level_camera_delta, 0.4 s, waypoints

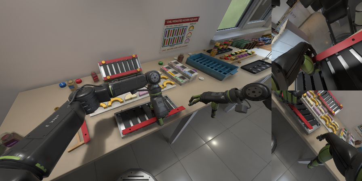R 358 450 315, -1 100 -2, -71 1 71, 96, tips 15 -12 123, 24 105 124, 6 106 125, -10 41 66, -22 39 59. L 103 468 263, 1 100 -1, -40 1 92, 10, tips 17 -29 107, 18 -63 108, 6 -45 63, -10 -43 55, -22 -42 51. Base. Head 0 44. Camera 514, 0 70 72, 100 0 0

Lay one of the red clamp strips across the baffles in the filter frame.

R500500500t500500500i500500500m500500500r500500500l500500500 L498500500500500500490t501493495i501507498m500500500r500500500l501501501 B500500500 E503500
